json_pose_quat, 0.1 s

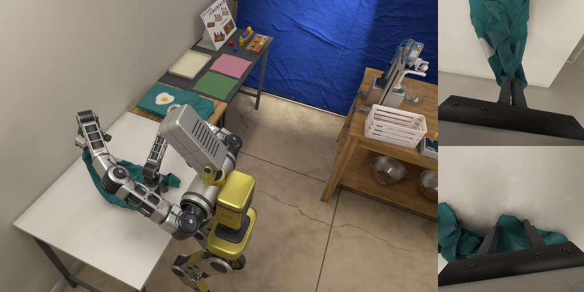R 348 -1 15, 0 0 -100, 1 100 0, 52. L 588 75 318, 20 -1 -98, 7 100 0, 4. Base. Camera -274 738 1385, 25 -64 -73, -91 -41 4
{"right": {"position": [0.348, -0.001, 0.015], "rotation": [0.002, 0.003, 1.000, -0.001], "gripper": 0.052}, "left": {"position": [0.588, 0.075, 0.318], "rotation": [0.102, 0.033, 0.994, -0.003], "gripper": 0.004}, "base": [0.000, 0.000, 0.000]}

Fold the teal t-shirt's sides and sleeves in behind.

{"right": {"position": [0.347, -0.001, 0.012], "rotation": [0.001, 0.001, 1.000, -0.001], "gripper": 0.048}, "left": {"position": [0.589, 0.075, 0.318], "gripper": 0.000}}
